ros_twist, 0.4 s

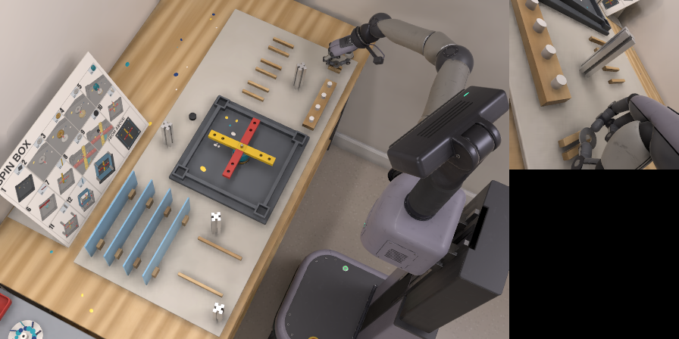R 377 -529 35, 0 0 -100, 89 46 0, 10, tips 15 23 91, 15 53 92, 5 38 53, -8 35 48. Base. Camera 227 587 1608, 13 -40 -91, -90 -43 6

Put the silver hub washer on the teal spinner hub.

twist: {linear: {x: 0.032, y: 0.108, z: 0.171}, angular: {x: 0.01, y: 0.00, z: 0.07}}
gripper: {position: 0.000}
thumb: {thumb_x: 0.000, thumb_y: 0.000, thumb_z: 0.000}
index: {index_x: 0.000, index_y: 0.000, index_z: 0.000}
middle: {middle_x: 0.000, middle_y: 0.000, middle_z: 0.000}
ring: {ring_x: 0.000, ring_y: 0.000, ring_z: 0.000}
cmd_vel: {linear: {x: 0.000, y: 0.000}, angular: {z: 0.000}}
